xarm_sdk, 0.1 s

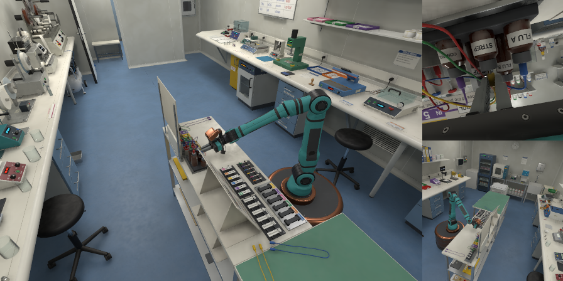R 783 -183 99, 98 7 -21, -7 100 0, 11. Camera 1104 882 981, -28 -76 -59, -94 35 -1
arm.set_servo_cartesian([782.5, -182.6, 98.7, 179.3, 78.0, -176.4])
arm.set_gripper_position(82)

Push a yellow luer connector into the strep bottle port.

arm.set_servo_cartesian([782.2, -183.3, 85.6, 178.9, 77.7, -176.8])
arm.set_gripper_position(0)
